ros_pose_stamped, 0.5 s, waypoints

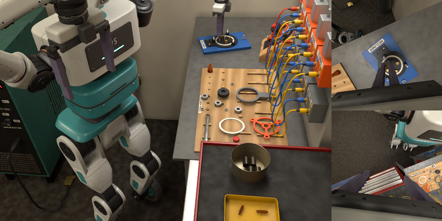R 330 -230 450, 0 0 -100, 0 100 0, 128. L 121 704 74, 0 -1 -100, -30 95 -1, 12. Base. Camera 944 -629 954, -51 55 -66, 77 63 -7
right_pose: {position: {x: 0.3298, y: -0.2299, z: 0.4501}, orientation: {x: 0.000, y: -1.000, z: 0.000, w: 0.000}}
right_gripper: {position: 0.1280}
left_pose: {position: {x: 0.1211, y: 0.7040, z: 0.0744}, orientation: {x: 0.153, y: -0.988, z: 0.003, w: 0.001}}
left_gripper: {position: 0.0117}
base: {forward: 0.0000, left: 0.0000, turn_left: 0.000}

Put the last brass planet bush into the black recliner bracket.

right_pose: {position: {x: 0.3306, y: -0.2295, z: 0.4491}, orientation: {x: 0.001, y: -1.000, z: 0.005, w: -0.003}}
left_pose: {position: {x: 0.1176, y: 0.7114, z: 0.0624}, orientation: {x: 0.157, y: -0.988, z: -0.001, w: -0.001}}
left_gripper: {position: 0.0000}
base: {forward: 0.0000, left: -0.0003, turn_left: 0.000}
